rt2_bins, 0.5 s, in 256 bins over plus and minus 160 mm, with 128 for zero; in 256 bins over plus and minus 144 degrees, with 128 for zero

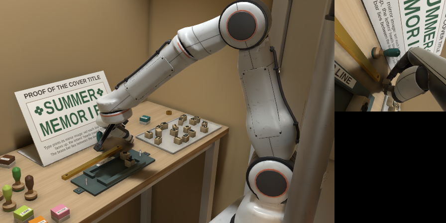R 606 -20 25, 0 -69 -73, 100 -5 5, 2, tips 22 50 176, 22 85 178, 10 63 89, -14 60 80, -31 59 73. Base. Camera -210 731 571, 60 -71 -37, -75 -66 5

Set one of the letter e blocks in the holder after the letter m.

0 128 128 125 127 128 128 242 128 118 130 127 138 131 128 127 128 128 128 128 128 128 128 128 128 128
